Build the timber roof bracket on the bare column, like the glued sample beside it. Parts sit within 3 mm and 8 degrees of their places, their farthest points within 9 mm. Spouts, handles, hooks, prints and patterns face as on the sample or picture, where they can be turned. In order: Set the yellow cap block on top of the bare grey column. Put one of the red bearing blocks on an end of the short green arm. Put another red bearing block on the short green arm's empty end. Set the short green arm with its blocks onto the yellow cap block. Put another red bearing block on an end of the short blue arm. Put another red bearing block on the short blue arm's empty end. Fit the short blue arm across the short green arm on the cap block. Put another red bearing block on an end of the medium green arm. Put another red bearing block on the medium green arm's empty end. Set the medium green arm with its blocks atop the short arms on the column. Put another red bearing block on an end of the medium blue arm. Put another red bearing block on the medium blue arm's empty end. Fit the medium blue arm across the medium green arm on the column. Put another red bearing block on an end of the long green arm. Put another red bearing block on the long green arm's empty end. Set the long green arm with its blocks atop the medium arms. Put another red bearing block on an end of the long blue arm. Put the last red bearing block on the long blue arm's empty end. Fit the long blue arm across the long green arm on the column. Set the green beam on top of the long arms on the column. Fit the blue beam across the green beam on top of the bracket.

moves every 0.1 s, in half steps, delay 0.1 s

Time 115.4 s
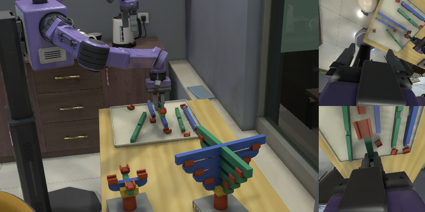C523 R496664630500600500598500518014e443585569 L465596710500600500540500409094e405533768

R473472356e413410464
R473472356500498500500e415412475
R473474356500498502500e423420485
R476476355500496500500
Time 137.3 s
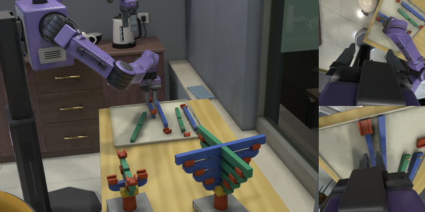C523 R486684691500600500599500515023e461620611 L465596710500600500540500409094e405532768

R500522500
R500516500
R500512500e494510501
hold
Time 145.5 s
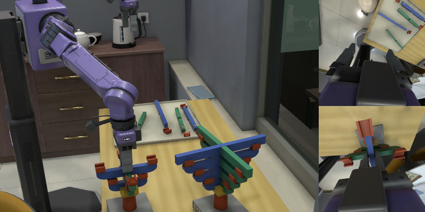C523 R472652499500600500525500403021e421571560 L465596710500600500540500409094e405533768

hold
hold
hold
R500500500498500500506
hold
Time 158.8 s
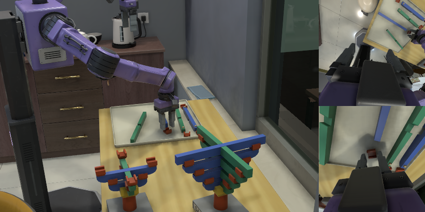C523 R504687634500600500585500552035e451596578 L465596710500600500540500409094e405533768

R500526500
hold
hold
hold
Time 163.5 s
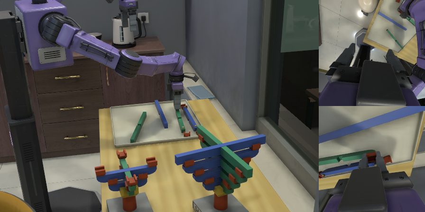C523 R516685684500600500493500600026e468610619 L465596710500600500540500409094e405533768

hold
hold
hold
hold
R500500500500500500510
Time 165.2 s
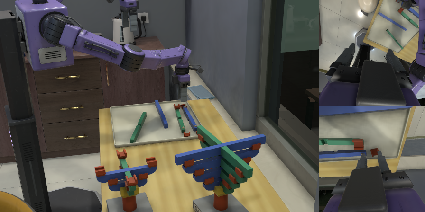C523 R523680695499600500472500596034e471608631 L465596710500600500540500409094e405532768

R506514509
hold
hold
hold
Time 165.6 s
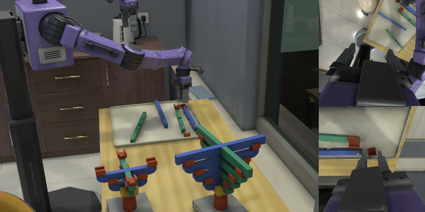C523 R525683697500600500468500595034e470609636 L465596710500600500540500409094e405532768

hold
R500510500500502500496
R500522500
R500530502
R502530502
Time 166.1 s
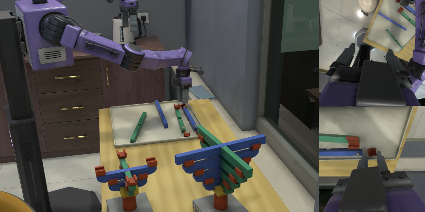C523 R525684697500600500468500595030e470609637 L465596710500600500540500409094e405533768

R500530502
R500530500
R500526500
R500520500
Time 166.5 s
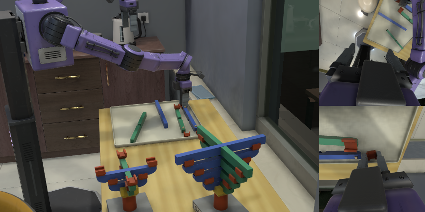C523 R525689697500600500468500595030e469610639 L465596710500600500540500409094e405533768

hold
hold
hold
hold
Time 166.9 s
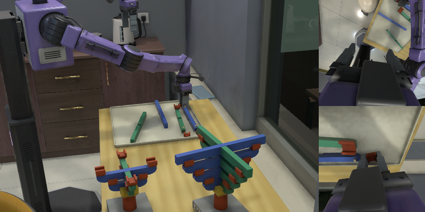C523 R525691697500600500468500595030e468611641 L465596710500600500540500409094e405533768

R500500500500500500470
hold
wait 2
R500496500
R500484498
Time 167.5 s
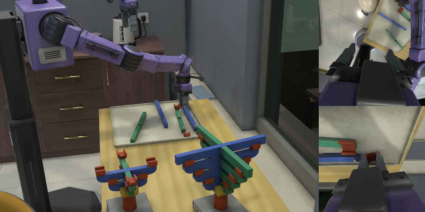C523 R525691697500600500468500595026e468611641 L465596710500600500540500409094e405533768

R501466496500502500500e504496478
R498440487500510500500e510488459
R496422477500518500500e514482442
R498416461500530500500e512476427
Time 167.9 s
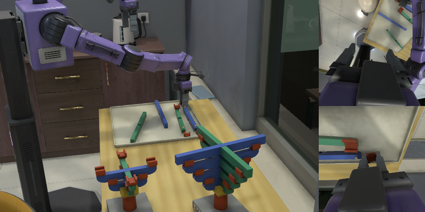C523 R525687697500600500470500595026e469610638 L465596710500600500540500409094e405533768

R496424448500540500500
R495436442500546502500
R494450438500550502500
R494462438500550502500
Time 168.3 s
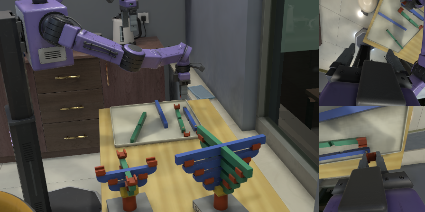C523 R524675690500600501488499599026e471607626 L465596710500600500540500409094e405533768

R494470438500550502500
R496476438500550502500e492488439
R496480436500550500500e489490441
R496484436500550500500e489492445
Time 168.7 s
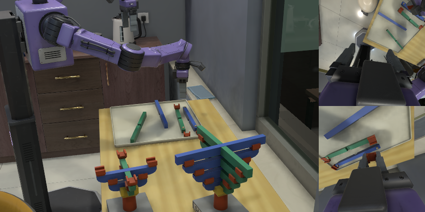C523 R523669680500600501515499599026e471603615 L465596710500600500540500409094e405533768

R496488436500550500500
R494492438500550502500
R494494438500548502500
R494496438500548502500
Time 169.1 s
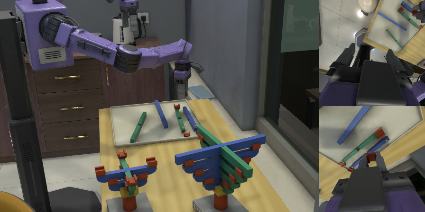C523 R523667670500600501542499591026e469602606 L465596710500600500540500409094e405533768

R496498438498548500500
R496500438498550500500e480490455
R496502438500550500500e480492457
R494504436500550500500e478492457
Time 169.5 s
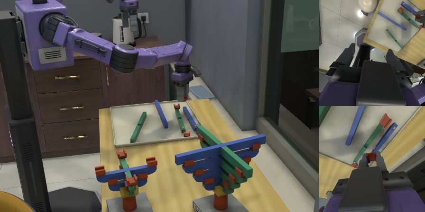C523 R522667660500600501564499576026e466599599 L465596710500600500540500409094e405533768

R496506438500550500500e480488459
R494510438500550502500e479490461
R496512438500548502500e479490463
R496514438500548500500e478492465
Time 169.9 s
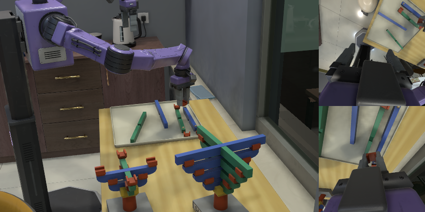C523 R521668650500600501583499556026e463598592 L465596710500600500540500409094e405533768

R496516438500548500500
R494522436500550500500
R494528438500548500500
R495534444498544500500
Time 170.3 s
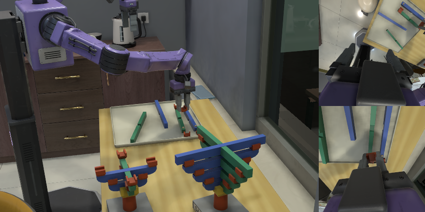C523 R521670640500600501595500532026e459596586 L465596710500600500540500409094e405533768

R497538455498536500500
R498538469500526500500
R500532482500516500500
R500520492
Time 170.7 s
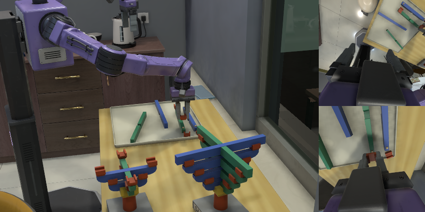C523 R520676633500600500599500511026e457596583 L465596710500600500540500409094e405533768

hold
R498504498
hold
hold
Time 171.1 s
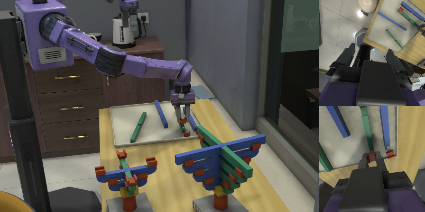C523 R520679631500600500600500507026e457596583 L465596710500600500540500409094e405533768

hold
R502514500
R502528500
R502534500
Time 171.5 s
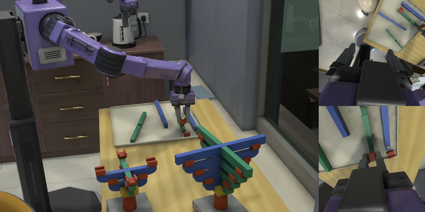C523 R520680631500600500600500507026e457596583 L465596710500600500540500409094e405533768

R500530500
R500524502e499516506
R500520502
R501518504
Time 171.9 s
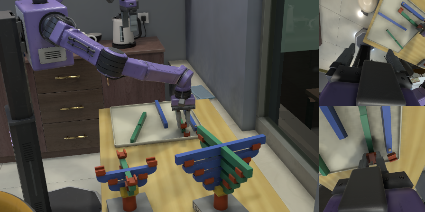C523 R520684631500600500600500507026e457598585 L465596710500600500540500409094e405533768

R501518504
R499508504
R500502502
R498500502
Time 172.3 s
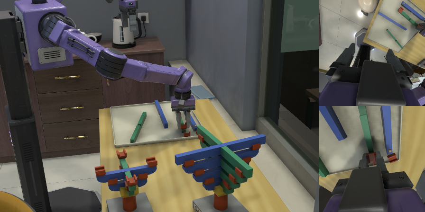C523 R520685632501600500600499507026e457600586 L464596710500600500540500409094e405532768

hold
hold
hold
R500500502500500500510
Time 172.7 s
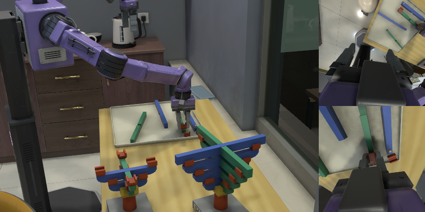C523 R520685632500600500600500507026e457599585 L465596710500600500540500409094e405533768

R500500500500500500508
hold
hold
R500496500
R500478502
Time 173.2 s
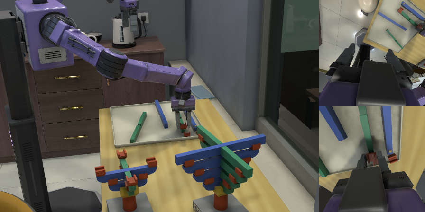C523 R520685632500600500600500507034e457599585 L465596710500600500540500409094e405533768

R500460510
R498446538
R496446573
R492460604e529510540
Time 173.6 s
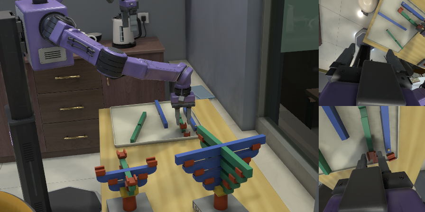C523 R520681633500600500600500507034e457598585 L465596710500600500540500409094e405533768

R491480618e534520556
R490502610e531526559
R492516590e528526556
R494524560
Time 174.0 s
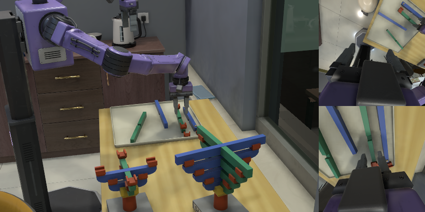C523 R519676650500600500600500507034e462600592 L465596710500600500540500409094e405532768

R497524534
R499518516
hold
hold
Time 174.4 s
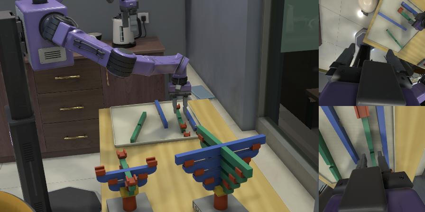C523 R519680658500600500600500507034e464602597 L465596710500600500540500409094e405533768

hold
hold
R498518500500500500489
R498536500
R498550500
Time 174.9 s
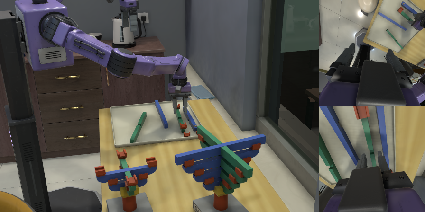C523 R519681658500600500600500507034e464603598 L465596710500600500540500409094e405533768

R498550500
R498542500
R500528500
R500516500
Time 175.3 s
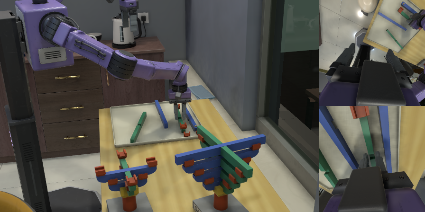C523 R518688658500600500600500507023e464605600 L465596710500600500540500409094e405533768

hold
hold
hold
hold
